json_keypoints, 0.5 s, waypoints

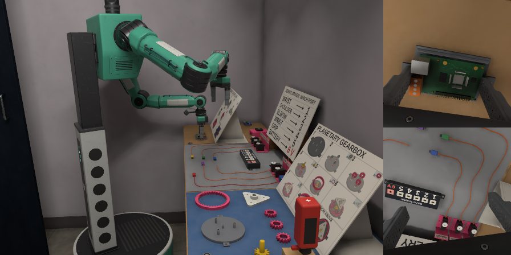R 455 -351 288, 0 0 -100, 0 100 0, 110. L 538 -7 21, 0 0 -100, 44 90 0, 91. Base. Camera -374 -1618 563, 45 86 -26, 88 -47 -3
{"right": {"points": [455.0, -351.2, 408.3, 454.8, -416.0, 288.1, 454.7, -286.0, 288.4]}, "left": {"points": [538.4, -6.7, 141.1, 562.4, 43.2, 21.1, 513.7, -56.3, 21.0]}, "base": [0.0, 0.0, 0.000]}

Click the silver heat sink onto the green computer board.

{"right": {"points": [455.0, -350.9, 408.3, 454.8, -415.8, 288.3, 454.8, -285.8, 288.4]}, "left": {"points": [537.9, -6.7, 144.1, 564.4, 48.1, 24.1, 510.9, -61.2, 24.1]}, "base": [0.0, -0.1, 0.000]}
